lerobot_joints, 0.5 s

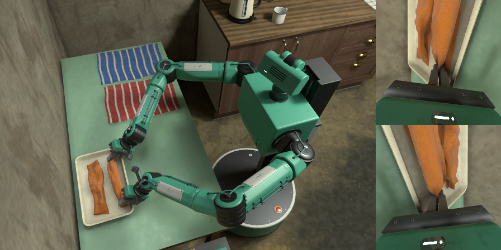R joints 88 25 -99 80 47 -58 -19, 815 -109 827, 71 1 -71, 71 0 71, 3. L joints 103 24 -124 84 56 -44 -6, 803 129 826, 70 -5 -71, -71 0 -70, 4. Torso joints 498. Base. Camera 721 729 2139, -20 -56 -80, -95 31 2
{"right_j1.pos": 87.8, "right_j2.pos": 25.0, "right_j3.pos": -98.8, "right_j4.pos": 80.3, "right_j5.pos": 46.9, "right_j6.pos": -58.2, "right_j7.pos": -18.7, "right_grip.pos": 3, "left_j1.pos": 103.4, "left_j2.pos": 23.6, "left_j3.pos": -123.5, "left_j4.pos": 84.2, "left_j5.pos": 55.9, "left_j6.pos": -43.6, "left_j7.pos": -6.2, "left_grip.pos": 4, "t1.pos": 498.1, "forward.pos": 0.0, "left.pos": 0.0, "turn_left.pos": 0.0}

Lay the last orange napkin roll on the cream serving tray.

{"right_j1.pos": 87.3, "right_j2.pos": 25.5, "right_j3.pos": -98.9, "right_j4.pos": 81.7, "right_j5.pos": 43.6, "right_j6.pos": -57.8, "right_j7.pos": -16.2, "right_grip.pos": 1, "left_j1.pos": 103.0, "left_j2.pos": 24.3, "left_j3.pos": -123.3, "left_j4.pos": 85.8, "left_j5.pos": 51.7, "left_j6.pos": -44.0, "left_j7.pos": -2.8, "left_grip.pos": 2, "t1.pos": 498.1, "forward.pos": -0.1, "left.pos": 0.1, "turn_left.pos": 0.0}
